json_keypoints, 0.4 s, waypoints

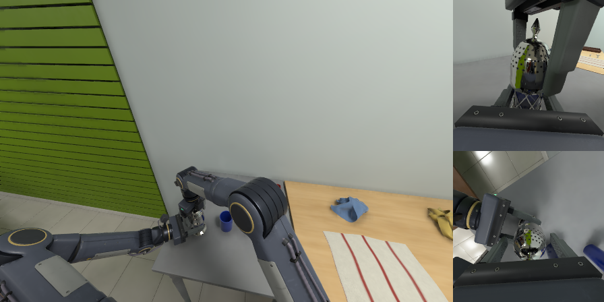R 449 175 112, 0 0 -100, 87 -50 0, 90. L 452 168 57, 53 -83 -17, -85 -53 0, 57. Camera 61 9 719, 83 6 -56, 8 -100 0
{"right": {"points": [448.8, 174.5, 232.3, 401.1, 202.1, 112.3, 496.5, 147.3, 112.2]}, "left": {"points": [388.5, 268.3, 77.5, 419.0, 147.7, 57.0, 484.3, 189.1, 57.0]}}

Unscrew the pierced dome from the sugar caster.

{"right": {"points": [449.1, 170.6, 225.0, 403.6, 196.7, 105.0, 494.8, 144.6, 105.0]}, "left": {"points": [388.4, 268.6, 77.0, 420.9, 149.3, 56.3, 482.2, 188.0, 56.4]}}
